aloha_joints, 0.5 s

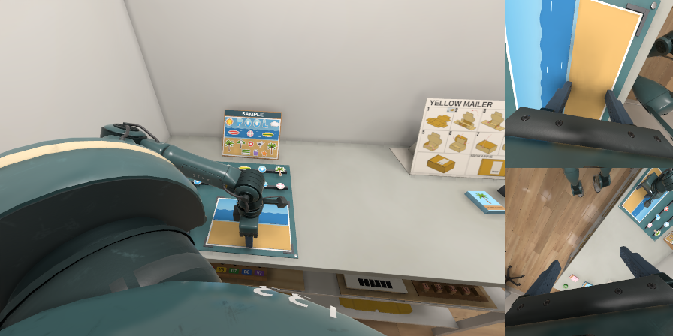R joints 152 16 -122 77 -32 99 -132, 407 -86 505, 0 0 -100, 0 100 0, 110. L joints 39 70 -71 129 -121 78 9, 294 273 15, 0 0 -100, -77 -64 0, 62. Torso joints 468. Base. Head 45 42. Camera 88 59 548, 53 52 -67, 71 -71 0
[0.677, 1.226, -1.236, 2.249, -2.118, 1.355, 0.160, 0.57, 2.651, 0.272, -2.130, 1.339, -0.559, 1.719, -2.307, 1.00, 0.468, 0.000, 0.000, 0.000, 0.785, 0.735]

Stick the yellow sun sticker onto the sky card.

[0.723, 1.384, -1.162, 2.225, -1.951, 1.326, -0.016, 0.47, 2.651, 0.271, -2.130, 1.336, -0.559, 1.720, -2.307, 1.00, 0.468, 0.000, 0.000, 0.000, 0.784, 0.734]
